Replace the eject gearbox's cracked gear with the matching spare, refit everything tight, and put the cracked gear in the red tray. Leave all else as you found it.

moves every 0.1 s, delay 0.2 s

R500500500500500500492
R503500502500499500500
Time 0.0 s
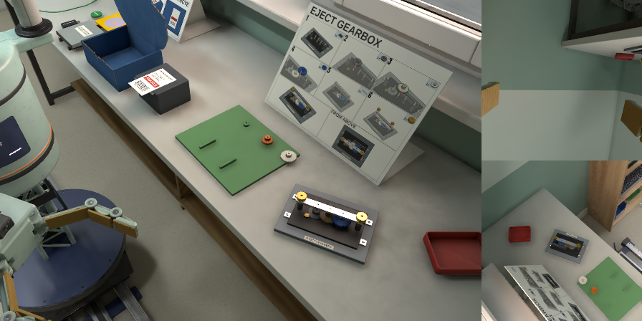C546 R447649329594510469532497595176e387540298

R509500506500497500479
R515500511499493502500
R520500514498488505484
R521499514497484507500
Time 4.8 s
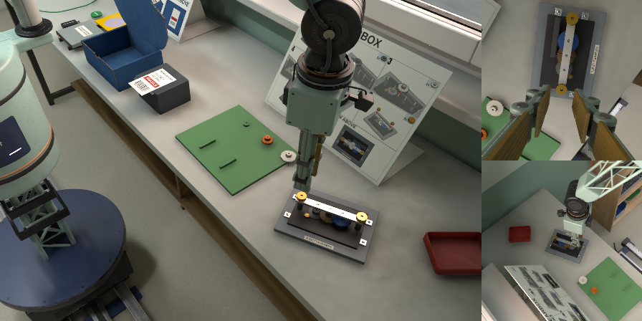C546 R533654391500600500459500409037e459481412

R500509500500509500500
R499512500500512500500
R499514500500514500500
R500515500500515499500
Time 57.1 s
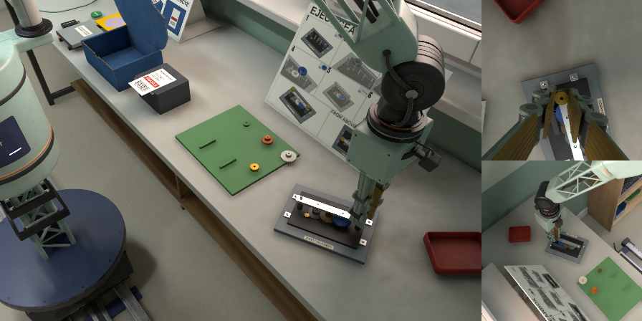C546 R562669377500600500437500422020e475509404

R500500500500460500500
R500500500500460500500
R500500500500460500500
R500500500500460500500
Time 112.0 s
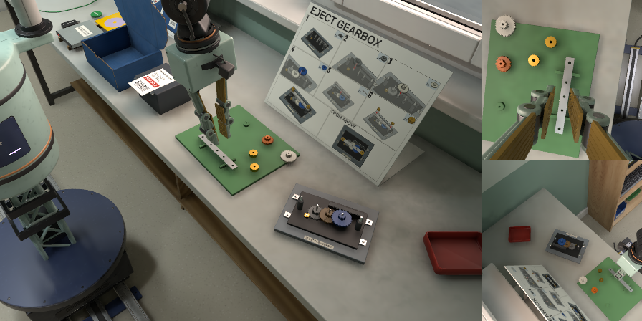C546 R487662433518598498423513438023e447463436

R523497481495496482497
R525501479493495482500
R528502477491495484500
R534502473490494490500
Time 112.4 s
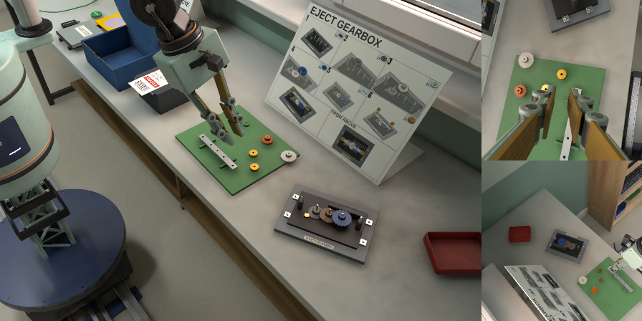C546 R496659425543590495431528433020e449466431

R539501469490493495500
R542501468491493499500
R543501468491494501497
R543500468490493501500
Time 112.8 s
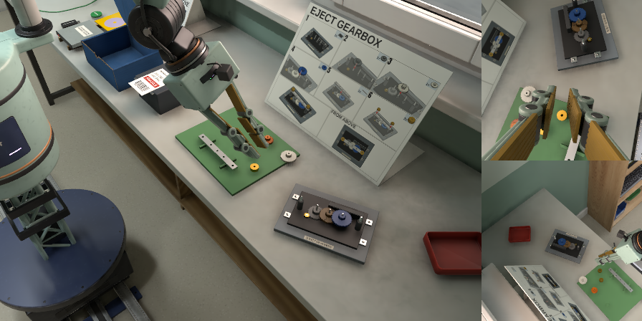C546 R511659413554583488442527423020e453472425

R543500468490493501500
R543501468491493502500
R542500469491492502500
R542500469491492502500
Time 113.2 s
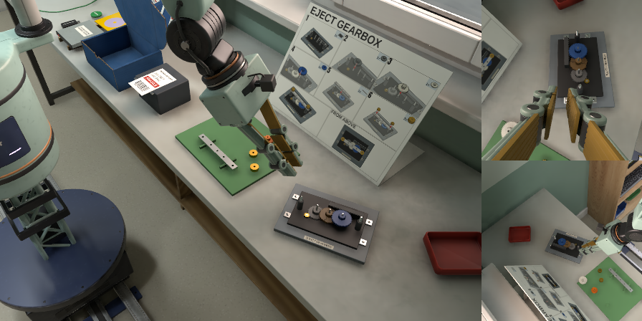C546 R530659399553583484450514414018e456476419

R540502470492493502500
R536504473494496501500
R527505480496498499500
R516508488
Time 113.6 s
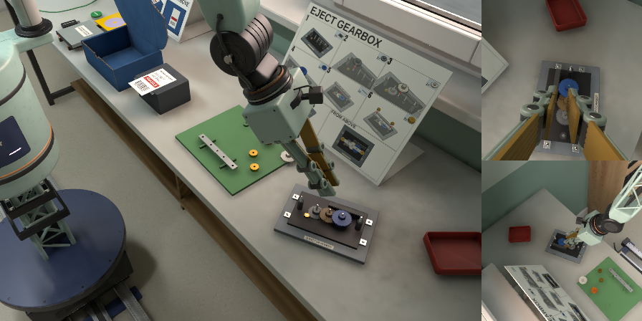C546 R547660386551584480460503408017e460481414

R508509495498500499500
R503506498
hold
R500502500
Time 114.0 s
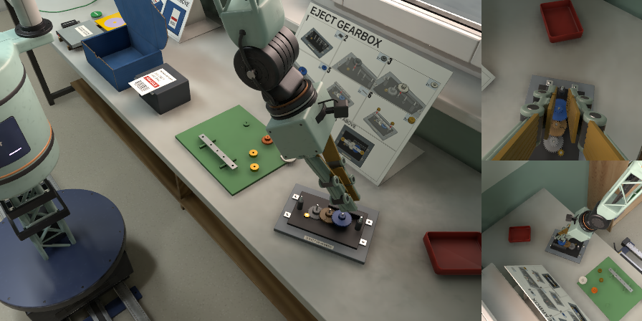C546 R554663381551583479461500408017e462486412

hold
R501501500
hold
hold
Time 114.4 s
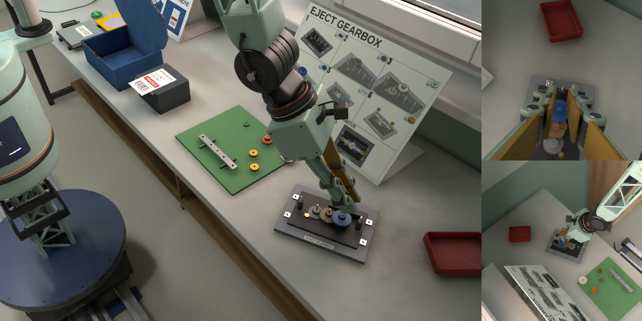C546 R554663381551583478461500408017e463486413

R500506500
R500512500
R500516500
R500515500
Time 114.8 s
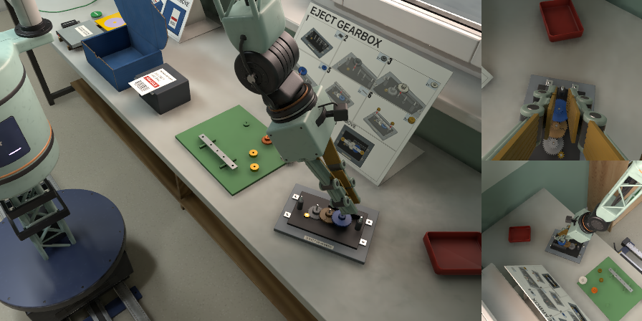C546 R554666381551583478461500408018e464488412

R500513500
R500510500
R500505500
hold
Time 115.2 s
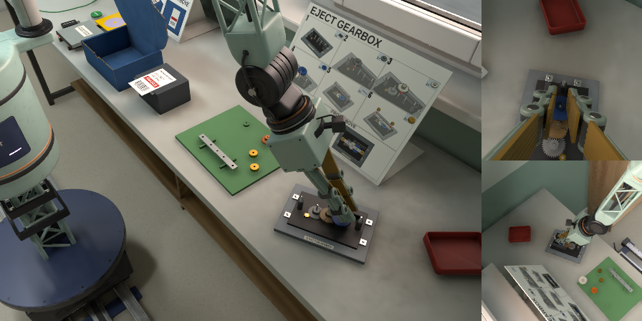C546 R554672381551583478461500408017e467492411

hold
R499499500500500500490
hold
R500500500
hold
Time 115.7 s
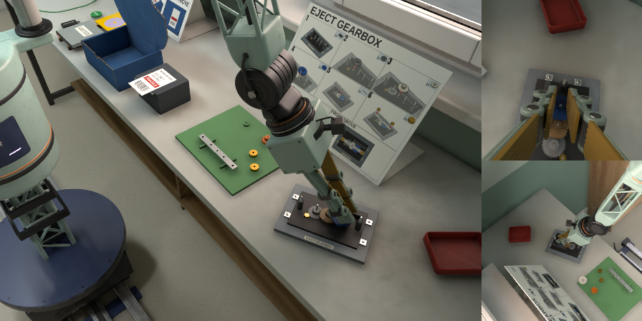C546 R554672381552583478461500408017e467493411

hold
hold
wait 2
R500494500
R500488500
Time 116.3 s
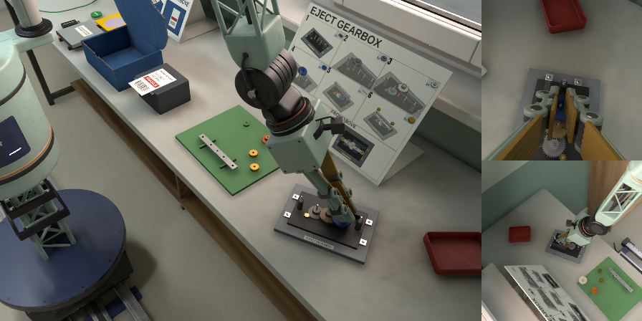C546 R554672381552583478461500408011e467493411

R500484500
R500483501
R494481506
R487480513500499500500
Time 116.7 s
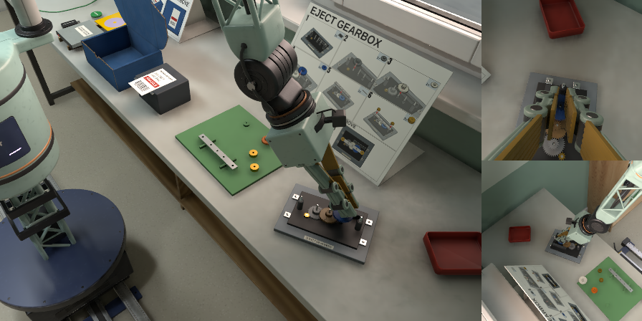C546 R554666381552583478461500408011e464488412

R479485523500497500500
R472493531500496500500
R467497536500495500500
R465499538501494501500
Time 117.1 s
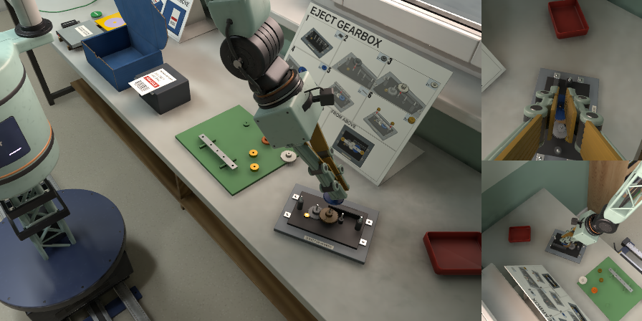C546 R545659391553582480464500407011e459480418

R465501538501494502500
R465502538501494502500
R465501538501493501500
R465500539501492501500
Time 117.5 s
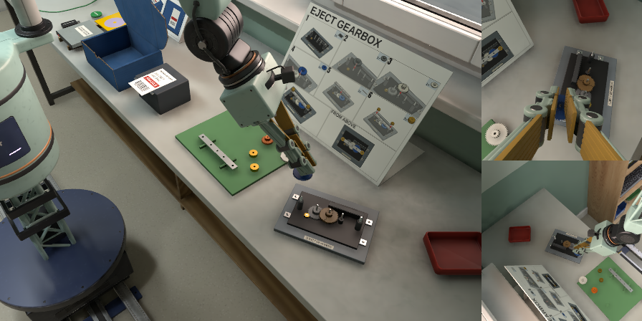C546 R530659407554582484472499404011e456475425

R466501538501492501500
R466502538501493501500
R465502538501493501500
R465503539501492501500
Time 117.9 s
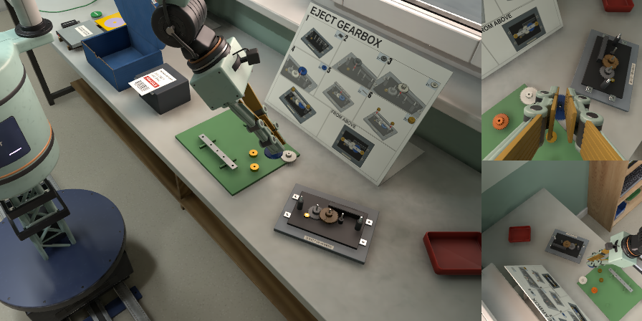C546 R515659423556582489482499402011e455472434

R468511536501491501500
R472521531501492501500
R481529522502494501500
R489531512
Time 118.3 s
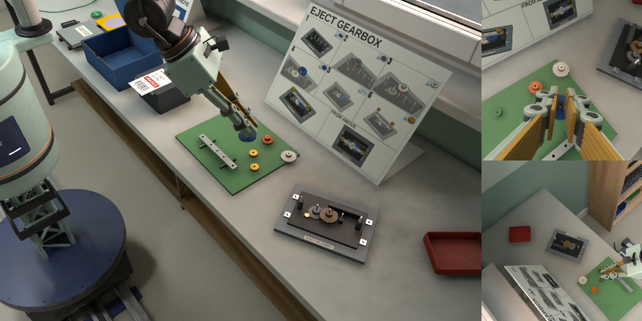C546 R500663438556582495493499400011e459476442

R495527505501498501500
R498520502
R499513500
R500509500
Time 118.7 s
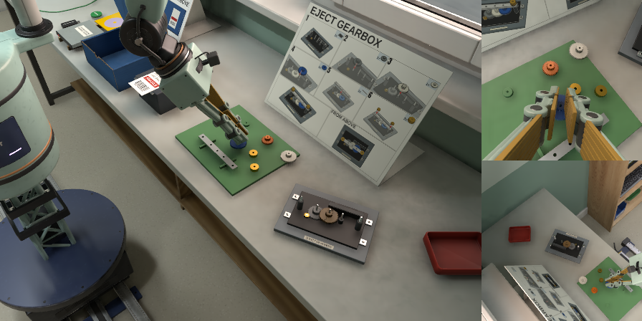C546 R497674441556583498497499400011e469488443

R500506500
R500503500
hold
R500501500
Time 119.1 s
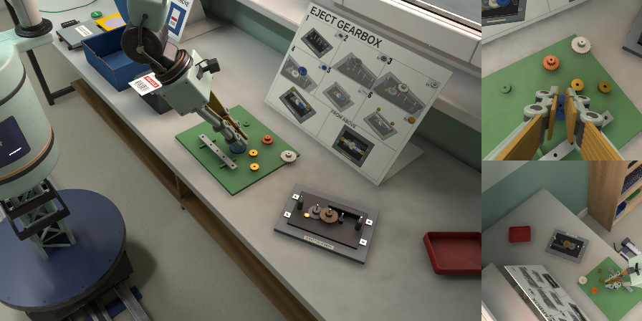C546 R497677442556583498497500400011e471491443

hold
hold
R500500500500500500510
hold
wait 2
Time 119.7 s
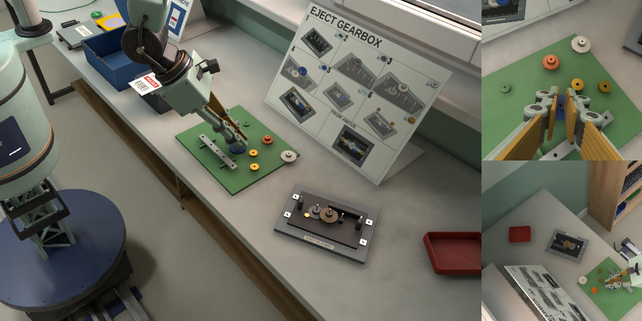C546 R497678441556583498497500400013e471491443

R501499500
R500493500
R500485500
R501475498500501500500
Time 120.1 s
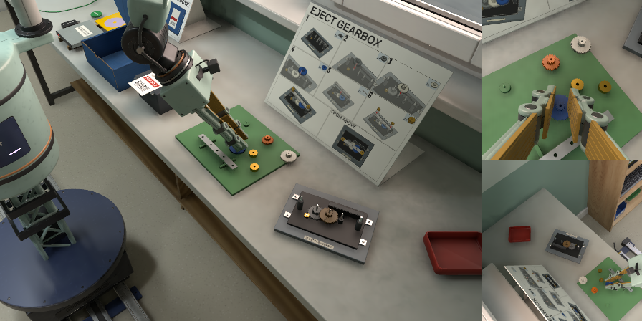C546 R497677441556583498497500400021e470490443

R505468494500502500500
R514467484500504499500
R523472474500506499497
R530484466500507500500
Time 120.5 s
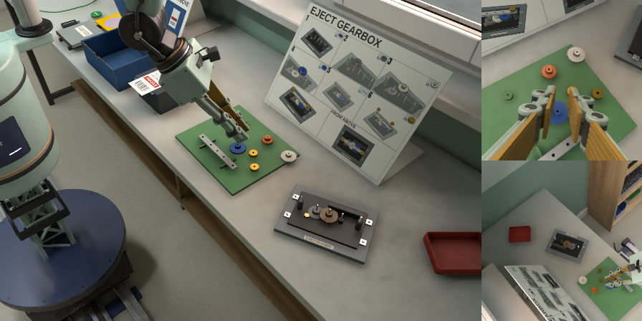C546 R499665440557582497494500400021e460477441

R532492462500508500500
R534498460500508499500
R534500461499508499500
R534500461499508499500
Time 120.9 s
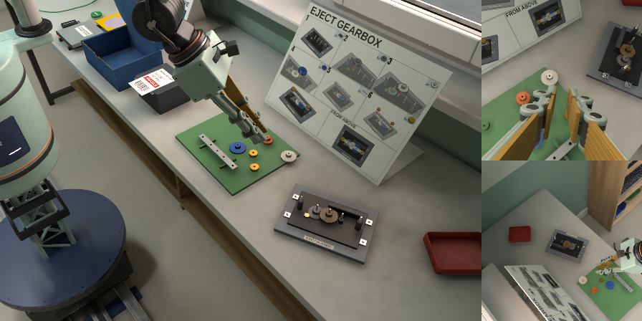C546 R512659425556582491484501401018e455472432

R534500461499508499500
R534500460499508499500
R534500461499507499500
R534501462499507499500
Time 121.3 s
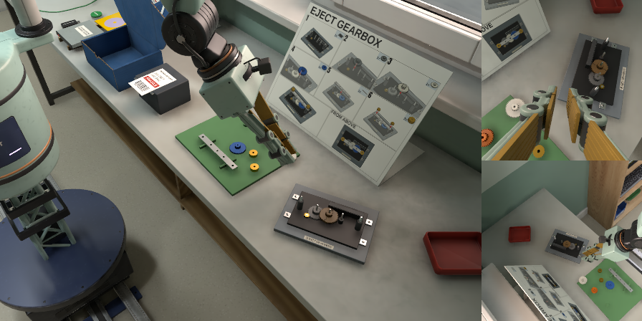C546 R527659407555582485473501404018e456475423

R533501462499507499500
R529503467499506499500
R523505474499504499500
R515507484
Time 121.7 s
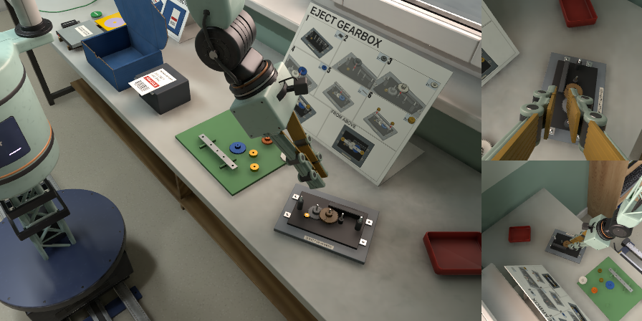C546 R542660391553583480464501407018e458479416

R507509493498501499500
R502507498
R501504500499501499500
R500502499
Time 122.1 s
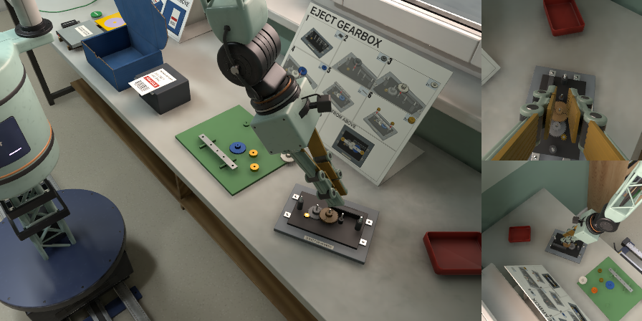C546 R547662384552582478461500408018e461483414

hold
hold
hold
R500508501
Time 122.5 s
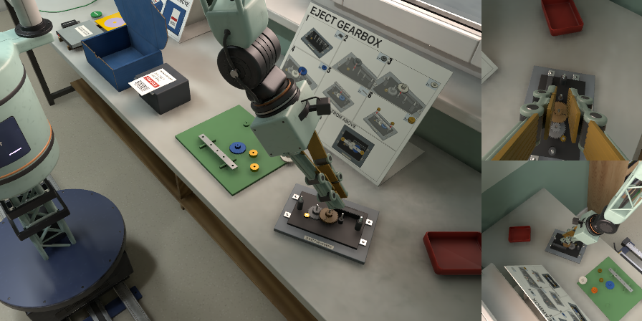C546 R547663384553582478461500408018e462484414

R500515501
R500520500
R499519500
R500515500
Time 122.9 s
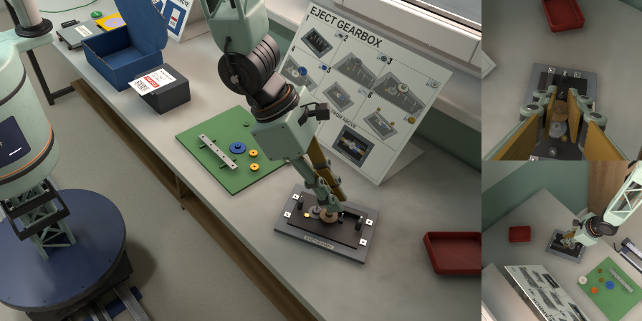C546 R547669384553582478461500408018e465488413

R500511500
R499505500
hold
R500500500
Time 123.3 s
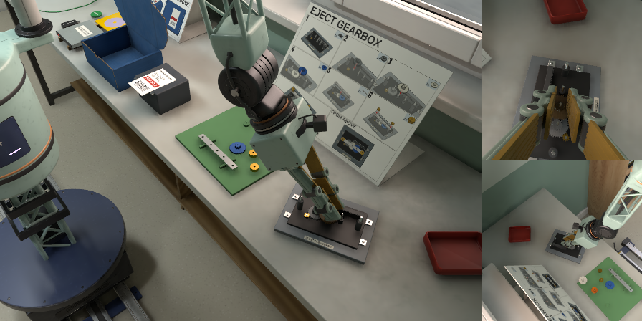C546 R547674384553582477461500408018e467492413

R500500500500500500489
hold
hold
hold
hold
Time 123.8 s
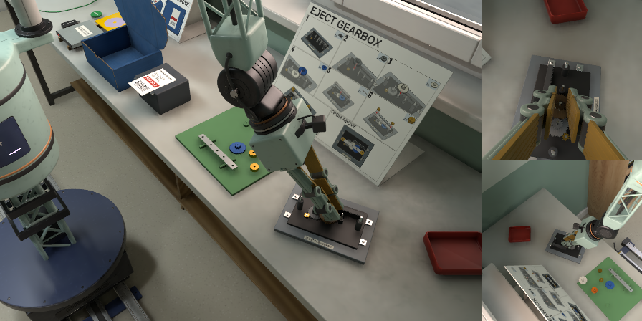C546 R547674384553582478461500408012e467492413

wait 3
R500494500
R500488500
R500483500
R501483500
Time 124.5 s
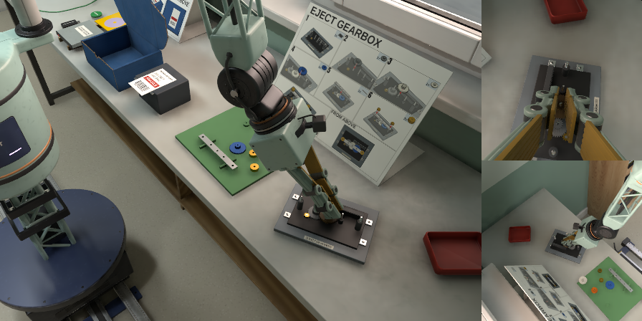C546 R547672384553582477461500408011e466490413

R503483499500501500500
R506482498500504500500
R510485497500507500500
R514489497499509500500
